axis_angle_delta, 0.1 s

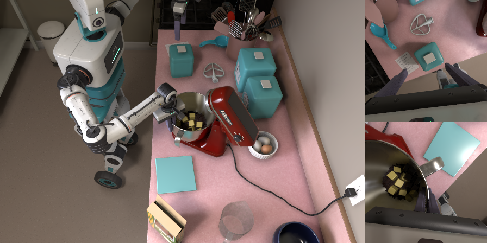R 468 -218 117, 6 6 -100, -73 -68 -8, 6. L 391 287 268, 0 0 -100, 0 -100 0, 128. Base. Camera 634 -901 1186, -10 56 -82, 98 22 3

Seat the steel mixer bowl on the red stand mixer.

right position: 0.0 0.1 0.4; rotation: 0.71 -0.71 0.01 2.2; gripper: 0.0
left position: -0.1 0.0 0.0; rotation: -0.22 -0.97 0.03 0.1
